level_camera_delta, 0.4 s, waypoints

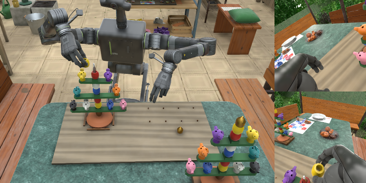R -226 598 957, 50 87 2, 4 0 -100, 28, tips 15 26 124, 24 68 126, 6 68 125, -10 42 56, -22 42 51. L 102 814 973, -22 97 -11, 30 17 94, 50, tips 15 -14 124, 24 -79 126, 6 -80 126, -10 -40 66, -22 -39 60. Base. Camera 999, 1 63 78, 100 -2 0

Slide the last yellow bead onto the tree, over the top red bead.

R536484522499499500486t502521494i498488496m501489496r500499501l501499501 L500501500500500500499t500501500i500500500m500499500r500500500l500500500 B500500500
